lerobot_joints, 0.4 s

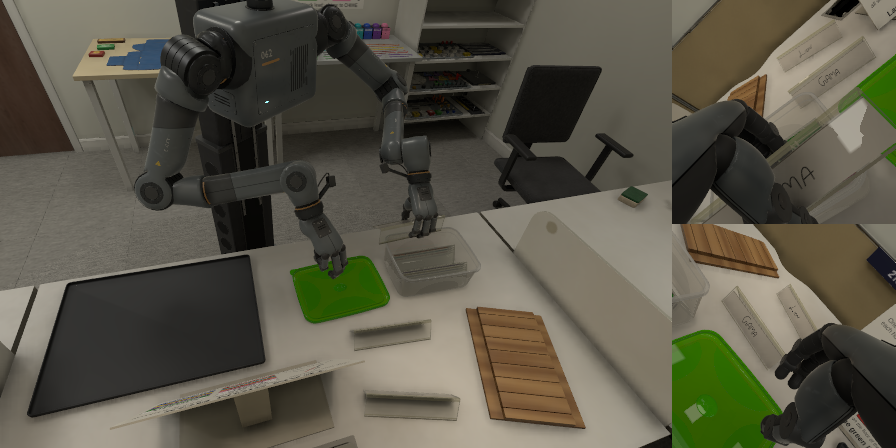R joints -10 30 -28 130 -4 -83 54, 440 -208 151, -4 5 -100, 96 -29 -5, 40, tips 17 18 124, 26 75 124, 6 75 124, -13 40 66. L joints 32 44 -58 108 32 -52 30, 543 51 129, 1 -1 -100, -79 62 -1, 45, tips 18 5 123, 24 -57 123, 6 -56 121, -13 -55 119. Torso joints 727. Base. Camera 758 -694 814, -39 62 -68, 81 59 7
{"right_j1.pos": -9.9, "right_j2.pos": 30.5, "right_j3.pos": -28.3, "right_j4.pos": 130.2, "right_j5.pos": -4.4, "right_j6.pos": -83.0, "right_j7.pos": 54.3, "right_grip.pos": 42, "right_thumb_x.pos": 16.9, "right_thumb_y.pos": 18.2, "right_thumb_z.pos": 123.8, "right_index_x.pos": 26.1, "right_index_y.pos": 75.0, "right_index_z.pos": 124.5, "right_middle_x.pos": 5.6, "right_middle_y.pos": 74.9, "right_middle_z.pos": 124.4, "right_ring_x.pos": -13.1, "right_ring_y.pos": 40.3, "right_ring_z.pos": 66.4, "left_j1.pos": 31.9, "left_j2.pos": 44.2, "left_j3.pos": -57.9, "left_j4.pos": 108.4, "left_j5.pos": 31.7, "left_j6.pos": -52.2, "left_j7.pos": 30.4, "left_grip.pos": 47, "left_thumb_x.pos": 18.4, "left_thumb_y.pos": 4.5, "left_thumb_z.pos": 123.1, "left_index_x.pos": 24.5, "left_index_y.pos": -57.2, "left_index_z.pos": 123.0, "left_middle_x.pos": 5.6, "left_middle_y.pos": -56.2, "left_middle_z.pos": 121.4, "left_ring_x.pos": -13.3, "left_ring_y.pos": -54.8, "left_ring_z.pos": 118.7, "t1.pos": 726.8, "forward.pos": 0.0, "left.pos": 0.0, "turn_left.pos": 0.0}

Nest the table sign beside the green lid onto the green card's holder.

{"right_j1.pos": -9.6, "right_j2.pos": 31.7, "right_j3.pos": -27.8, "right_j4.pos": 129.8, "right_j5.pos": -5.7, "right_j6.pos": -80.4, "right_j7.pos": 53.2, "right_grip.pos": 42, "right_thumb_x.pos": 16.9, "right_thumb_y.pos": 17.9, "right_thumb_z.pos": 123.8, "right_index_x.pos": 26.2, "right_index_y.pos": 74.8, "right_index_z.pos": 124.4, "right_middle_x.pos": 5.6, "right_middle_y.pos": 75.3, "right_middle_z.pos": 124.4, "right_ring_x.pos": -13.2, "right_ring_y.pos": 40.5, "right_ring_z.pos": 66.0, "left_j1.pos": 38.6, "left_j2.pos": 43.3, "left_j3.pos": -56.9, "left_j4.pos": 97.3, "left_j5.pos": 43.2, "left_j6.pos": -48.6, "left_j7.pos": 21.1, "left_grip.pos": 31, "left_thumb_x.pos": 17.0, "left_thumb_y.pos": -4.8, "left_thumb_z.pos": 123.8, "left_index_x.pos": 24.4, "left_index_y.pos": -51.0, "left_index_z.pos": 120.7, "left_middle_x.pos": 5.6, "left_middle_y.pos": -51.4, "left_middle_z.pos": 118.9, "left_ring_x.pos": -13.4, "left_ring_y.pos": -51.1, "left_ring_z.pos": 117.0, "t1.pos": 726.8, "forward.pos": 0.0, "left.pos": 0.0, "turn_left.pos": 0.0}
